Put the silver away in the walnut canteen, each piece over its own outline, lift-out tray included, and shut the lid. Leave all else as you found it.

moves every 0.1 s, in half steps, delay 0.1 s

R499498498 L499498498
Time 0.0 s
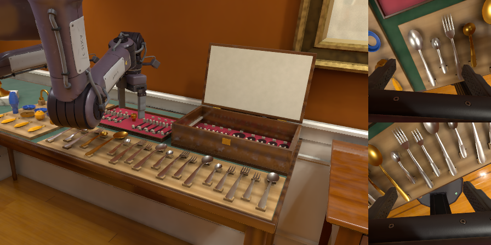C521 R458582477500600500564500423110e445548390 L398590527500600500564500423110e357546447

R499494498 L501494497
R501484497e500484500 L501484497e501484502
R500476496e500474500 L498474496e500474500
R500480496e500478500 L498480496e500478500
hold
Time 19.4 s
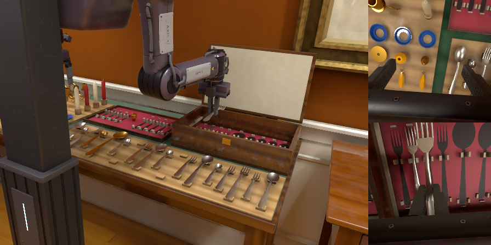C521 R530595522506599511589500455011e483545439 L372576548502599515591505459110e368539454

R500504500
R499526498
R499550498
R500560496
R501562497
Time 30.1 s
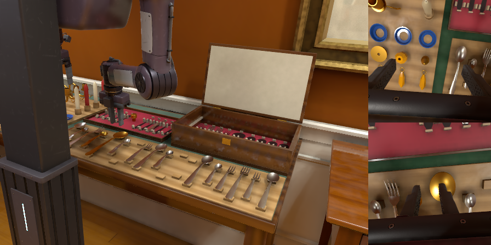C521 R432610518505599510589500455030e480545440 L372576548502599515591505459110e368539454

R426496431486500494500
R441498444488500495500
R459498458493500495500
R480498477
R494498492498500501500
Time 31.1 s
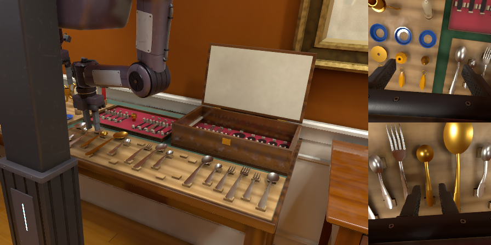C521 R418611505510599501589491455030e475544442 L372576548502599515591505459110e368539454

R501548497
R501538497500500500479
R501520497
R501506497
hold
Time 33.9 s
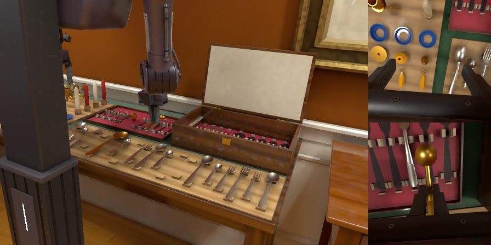C521 R477612538510600501589492455010e483543448 L372576548502599515591505459110e369539454

R569502535500500500500
R548500525
R526498512
hold
hold
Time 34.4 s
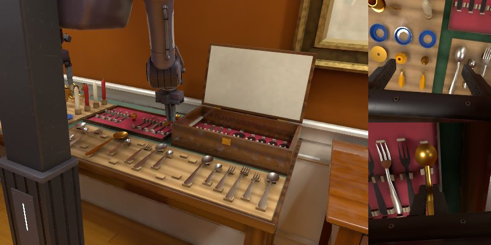C521 R488612544510600501589492455010e485542454 L372576548502599515591505459110e369539454

hold
R501524497499500498500
R501546497
R499540498
R499526498
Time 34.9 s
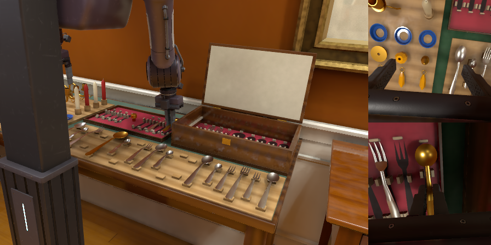C521 R488619544511599500589491455010e484541456 L372576549502599515591505459110e369539454

R501516497
R501510497500500500508
hold
hold
hold
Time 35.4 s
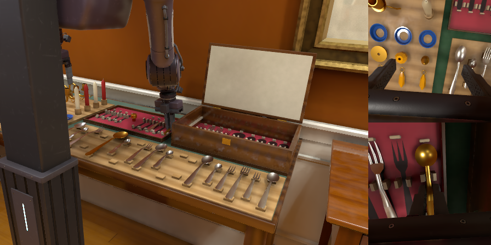C521 R488622544511599500589491455018e484541457 L372576548502599515591505459110e369539454

hold
R501500497
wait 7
R501476497
R501452493501500502512
R496446469503500501500
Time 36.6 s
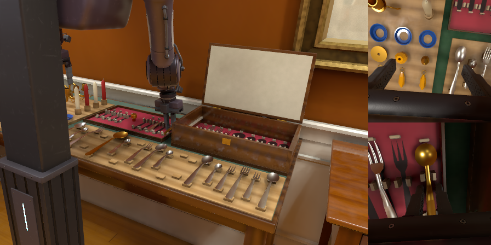C521 R488619544510599501589491455018e484541455 L372576549502599515591505459110e369539454

R488456439504500500500
R481474416509500500500
R478488401510500502500
R478496395508500503500
R477496398507500501500
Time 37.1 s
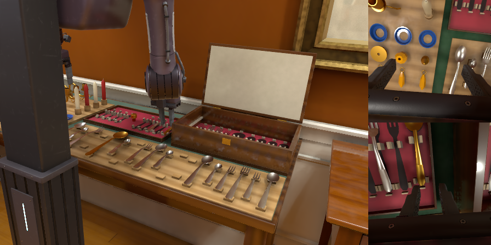C521 R484611524509599507589495455030e486544427 L372576548502599515591505459110e369539454

R477496398506500499500
R477498398504500500500e531474405
R477498398e530468412
R479496397499498503500e530462416
R479496397500498504500
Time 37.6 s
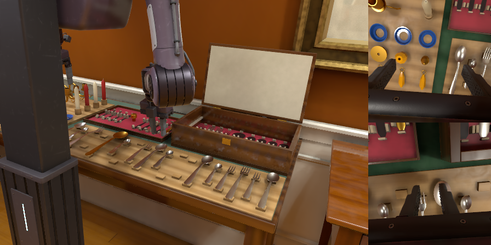C521 R477610496509599512589498455030e494537401 L372576548502599515591505459110e368539454

R478498401500500504500
R480498418497500504500
R486498440
R494498470
R497500490
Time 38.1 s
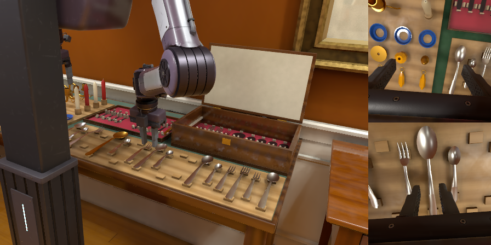C521 R473609474506599511590500456030e501527389 L372576548502599515591505459110e368539455

hold
R500500500
hold
hold
hold
R498500501
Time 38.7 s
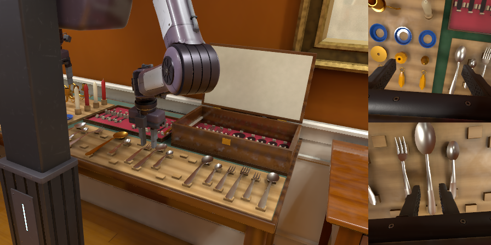C521 R473609474506599511590500455030e501527389 L372576548502599515591505459110e368539454

hold
hold
hold
R499524498
R498548496
R499550498
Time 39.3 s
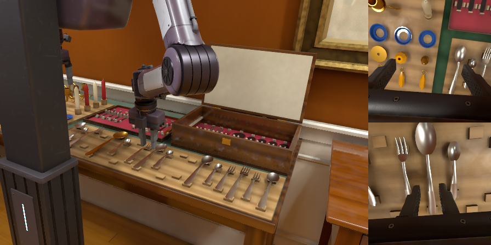C521 R472613474506599510590499456030e499529390 L372576548502599515591505459110e368539454

R499538498501498502479
R500520500
R499508498500500500500
hold
hold
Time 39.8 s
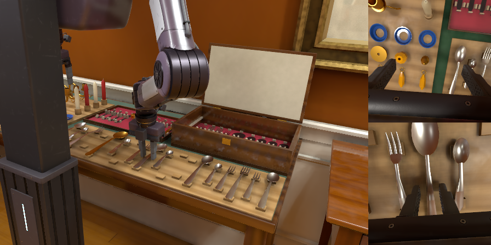C521 R472620474505599511590500456019e497530391 L372576548502599515591505459110e368539454

hold
hold
R499498498500500500497
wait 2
R500472500
R503444501502500499500
R521422506505500497500
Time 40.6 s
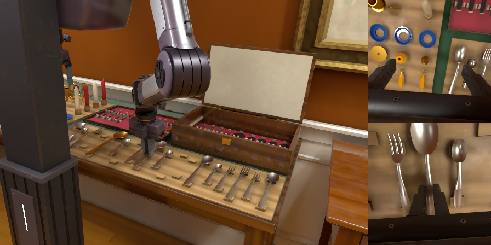C521 R473614475505599511590500456011e499528389 L372576548502599515591505459110e368539454

R541410511509500496500
R554406516513500494500
R561414519513500494500
R572446525
R582480527e345530493
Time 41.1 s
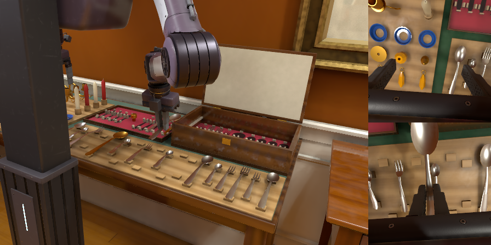C521 R488592480509598520590500456011e492523381 L373576548502599515591505459110e368539454

R592498524501502497500
R604502525
R608502525498500496500
R607500528497500495500
R610500529496502491500
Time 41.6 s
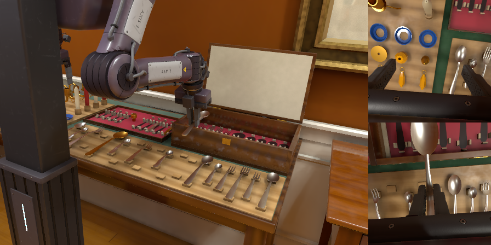C521 R516593487512598519590498456011e461536402 L372576548502599515591505459110e368539454

R611500526496502491500
R610498524498502492500
R604498527497502495500
R604502527496500500500
R604508527495500507500
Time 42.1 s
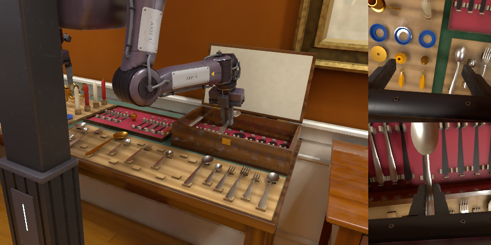C521 R546593495516598515589492456011e474544425 L372576548502599515591505459110e368539454

R600514527495500512500
R597518526495500513500
R581524520496502511500
R558530514498502505500
R531524505
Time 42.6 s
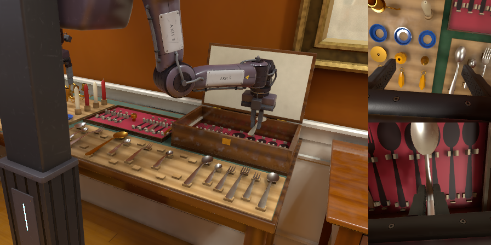C521 R570600501505599511589500455011e495543444 L373576548502599515591505459110e369539454

hold
hold
hold
hold
hold
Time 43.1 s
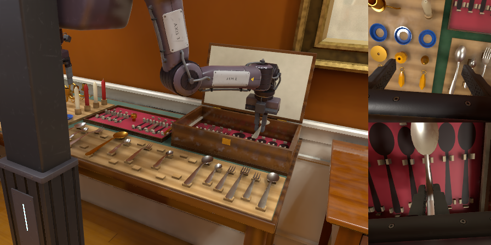C521 R571602501505599511589500455011e496542443 L372576548502599515591505459110e369539454

R500528500
R500556500
R498566496
R499560498
R497544499
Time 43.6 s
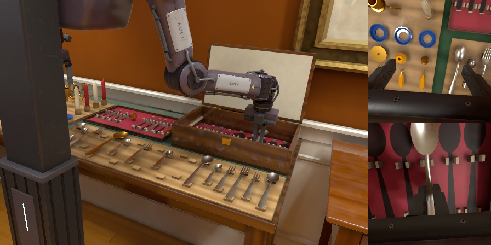C521 R571615502505599510589500455011e500541441 L372576548502599515591505459110e369539454

R497526499
R497516499
R497510499500500500508
hold
hold
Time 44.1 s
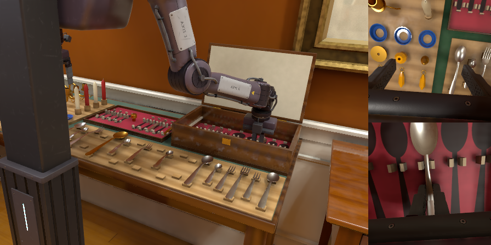C521 R571620502505599511589500455011e502541441 L372576548502599515591505459110e369539454

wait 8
R497498499
hold
hold
hold
R499472498
R497444495501500497511
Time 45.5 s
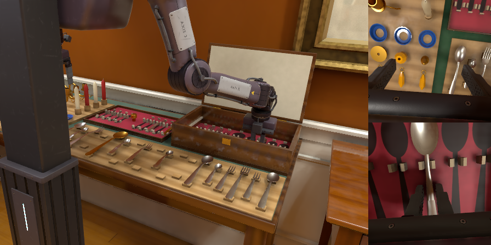C521 R571620502505599510589500455019e501541441 L372576548502599515591505459110e369539454

R488430475504500494500
R476428447505500487500
R472432429507500479500
R469442419507500474500
R466454412505500478500
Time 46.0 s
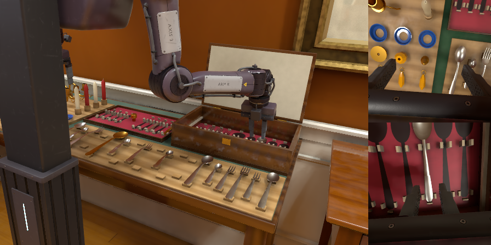C521 R566601490518597515589490455030e483545426 L372576548502599515591505459110e369539454

R464468408502500481500
R461492406497500486500
R459514402495500494500
R457528403495500507500
R456536406494500519500
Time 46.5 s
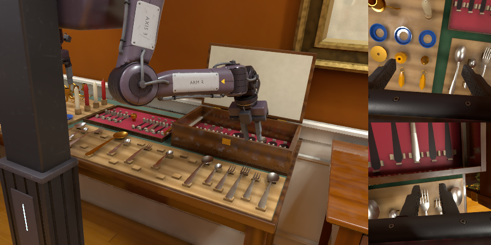C521 R556598464530595514587479455030e465539408 L372576548502599515591505459110e368539454

R453540407494500525500e460510560
R450538411497500530500e490516565
R458532427497500526500e509512545
R470524448500500518500e516506510
R485512469e513502496
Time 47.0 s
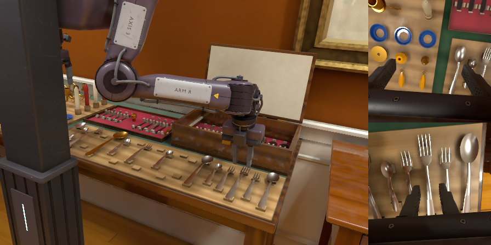C521 R544608442508599511590498456030e462542418 L372576548502599515591505459110e368539454

R494502487
hold
hold
hold
hold
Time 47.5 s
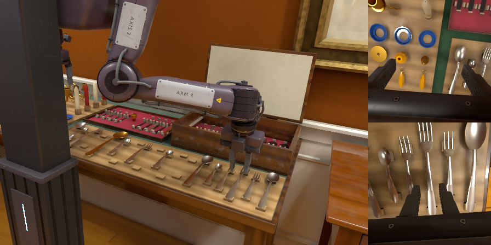C521 R542609439506599511590500456030e462542418 L372576548502599515591505459110e368539454

R502500499
hold
R502500499
hold
hold
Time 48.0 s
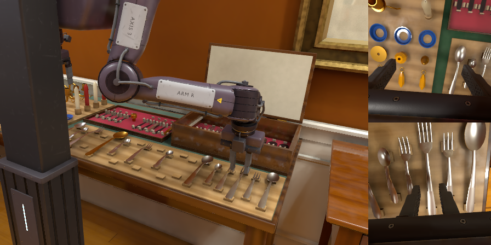C521 R543609440506599511590500456030e463542418 L372576548502599515591505459110e368539454

hold
R497524499
R496550500498502501500
R496552495
R498538496500500500479
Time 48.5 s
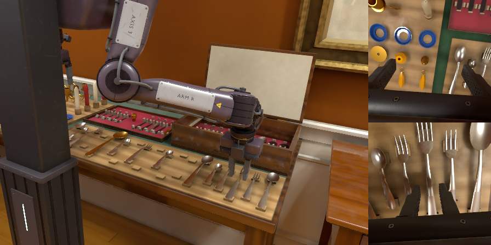C521 R542617440505599510589500455030e463540411 L372576548502599515591505459110e368539454

R499520498
R497508499
hold
hold
hold
